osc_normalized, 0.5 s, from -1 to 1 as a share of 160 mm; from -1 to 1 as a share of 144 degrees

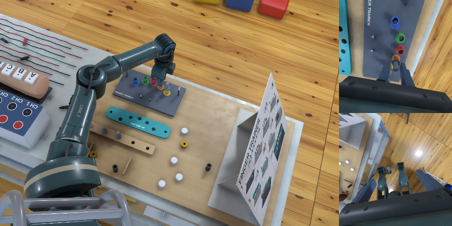R 335 -109 328, 0 0 -100, 0 -100 0, 110. L 444 635 74, 0 1 -100, 65 76 0, 25. Base. Camera 150 -115 1217, 21 45 -87, 95 -31 7

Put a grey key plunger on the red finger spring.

[0.000, 0.000, 0.000, 0.000, 0.000, 0.000, -1.00, -0.157, -0.124, 0.331, -0.001, 0.000, 0.000, 0.41, 0.000, 0.000, 0.000]
